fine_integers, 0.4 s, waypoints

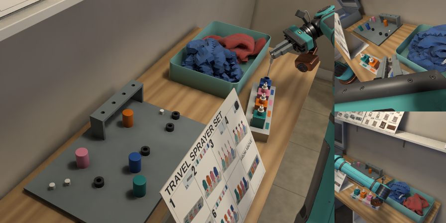R 493 -520 206, 44 76 -48, 87 -50 0, 12. Base. Camera 78 595 824, 49 -61 -63, -75 -66 5
49304,-52008,20583,-20187,-11702,-12013,1178,0,0,0

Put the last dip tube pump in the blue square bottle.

49374,-52100,16832,-20185,-11700,-12010,797,15,1,0
